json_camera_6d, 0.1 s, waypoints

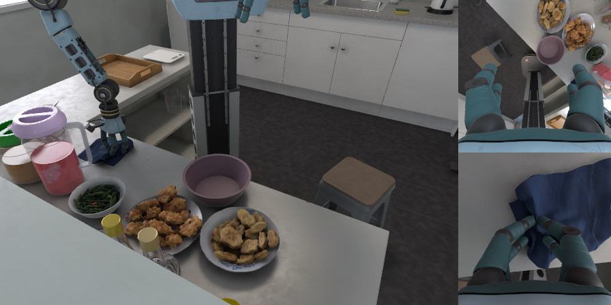R -411 -10 1105, -6 87 50, -77 -35 53, 0, tips 19 -5 132, 19 11 132, -19 22 131, -19 -19 131. L 88 -289 625, 1 80 60, -96 17 -21, 112, tips 19 66 131, 19 -66 131, -19 -66 131, -19 66 131. Camera 678, -1 -80 -60
{"right": {"position": [-0.411, -0.010, 1.105], "rotation": [-0.631, 0.354, -0.691, -0.774, -0.352, 0.526], "gripper": 0.000, "thumb": [0.019, -0.005, 0.132], "index": [0.019, 0.011, 0.132], "middle": [-0.019, 0.022, 0.131], "ring": [-0.019, -0.019, 0.131]}, "left": {"position": [0.088, -0.289, 0.625], "rotation": [0.270, 0.576, -0.771, -0.963, 0.168, -0.211], "gripper": 0.112, "thumb": [0.019, 0.066, 0.131], "index": [0.019, -0.066, 0.131], "middle": [-0.019, -0.066, 0.131], "ring": [-0.019, 0.066, 0.131]}}

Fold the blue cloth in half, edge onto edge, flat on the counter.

{"right": {"position": [-0.411, -0.009, 1.104], "rotation": [-0.631, 0.357, -0.689, -0.774, -0.353, 0.525], "gripper": 0.000, "thumb": [0.019, 0.024, 0.114], "index": [0.019, -0.032, 0.101], "middle": [-0.019, 0.026, 0.131], "ring": [-0.019, -0.019, 0.131]}, "left": {"position": [0.088, -0.288, 0.625], "rotation": [0.270, 0.576, -0.772, -0.963, 0.167, -0.212], "gripper": 0.112, "thumb": [0.019, 0.066, 0.131], "index": [0.019, -0.066, 0.131], "middle": [-0.019, -0.066, 0.131], "ring": [-0.019, 0.066, 0.131]}}
